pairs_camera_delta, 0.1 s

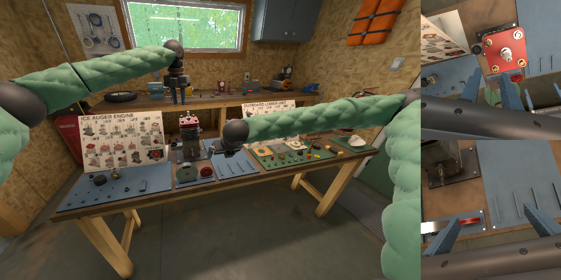R 53 64 643, -14 43 89, 97 -13 22, 106. L -152 -187 689, 0 86 51, 97 12 -20, 31. Base. Camera 517, 0 -86 -50

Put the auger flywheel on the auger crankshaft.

R: position x=-51 y=+3 z=-16 rotation rx=-0.1 ry=-0.1 rz=+0.0 | L: position x=-50 y=+22 z=-10 rotation rx=+1.0 ry=-1.8 rz=-1.0 | base forward=+0 left=+0 turn_left=+0.0
